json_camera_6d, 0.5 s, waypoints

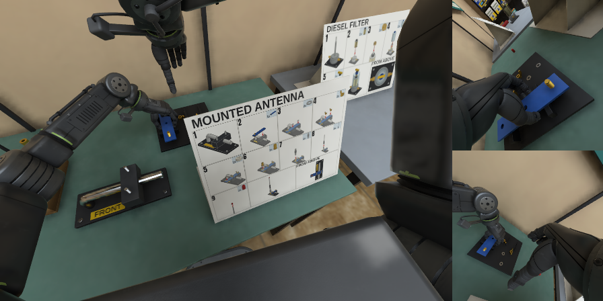R -123 -169 393, 0 57 82, -24 -79 56, 81, tips 13 -10 103, 18 89 104, 3 90 105, -11 90 102, -24 88 86. L -218 -94 644, 0 57 82, -93 30 -21, 35, tips 13 -15 105, 20 -63 105, 5 -63 105, -8 -33 52, -17 -33 47. Base. Head -14 55. Camera 512, 0 -57 -82
{"right": {"position": [-0.123, -0.169, 0.393], "rotation": [-0.971, 0.197, -0.138, -0.240, -0.795, 0.557], "gripper": 0.081, "thumb": [0.013, -0.010, 0.103], "index": [0.018, 0.089, 0.104], "middle": [0.003, 0.090, 0.105], "ring": [-0.011, 0.090, 0.102], "little": [-0.024, 0.088, 0.086]}, "left": {"position": [-0.218, -0.094, 0.644], "rotation": [0.361, 0.767, -0.530, -0.932, 0.296, -0.207], "gripper": 0.035, "thumb": [0.013, -0.015, 0.105], "index": [0.020, -0.063, 0.105], "middle": [0.005, -0.063, 0.105], "ring": [-0.008, -0.033, 0.052], "little": [-0.017, -0.033, 0.047]}, "base": [0.000, 0.000, 0.000], "head": [-0.243, 0.958]}

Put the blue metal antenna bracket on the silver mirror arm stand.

{"right": {"position": [-0.124, -0.168, 0.393], "rotation": [-0.971, 0.197, -0.138, -0.240, -0.796, 0.556], "gripper": 0.081, "thumb": [0.013, -0.010, 0.103], "index": [0.018, 0.089, 0.104], "middle": [0.003, 0.090, 0.105], "ring": [-0.011, 0.090, 0.102], "little": [-0.024, 0.088, 0.086]}, "left": {"position": [-0.222, -0.106, 0.617], "rotation": [0.365, 0.764, -0.532, -0.931, 0.301, -0.206], "gripper": 0.020, "thumb": [0.015, -0.038, 0.098], "index": [0.019, -0.050, 0.102], "middle": [0.004, -0.051, 0.102], "ring": [-0.008, -0.034, 0.048], "little": [-0.018, -0.034, 0.043]}, "base": [0.000, 0.000, 0.000], "head": [-0.242, 0.958]}
